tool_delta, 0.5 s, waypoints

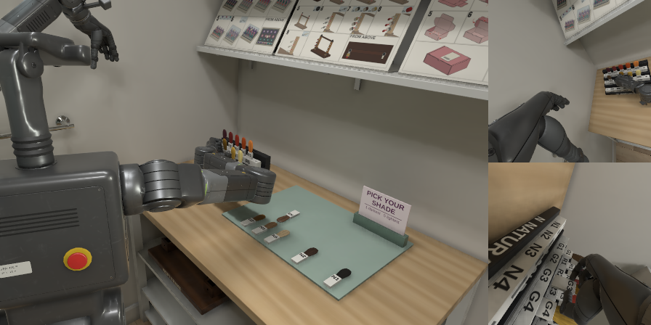R -58 528 1341, 73 24 64, -64 -6 76, 10, tips 17 29 107, 18 64 108, 6 45 62, -10 43 55, -22 42 51. L -422 142 1095, 1 100 8, -20 8 -98, 96, tips 15 12 123, 21 -106 124, 4 -106 125, -13 -107 122, -28 -104 102. Base. Camera 650, 1 39 92, 100 -3 0

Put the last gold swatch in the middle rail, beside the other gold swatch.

R502498501501500501490t501506498i502491496m500500500r500500500l500500500 L500500500 B500500500
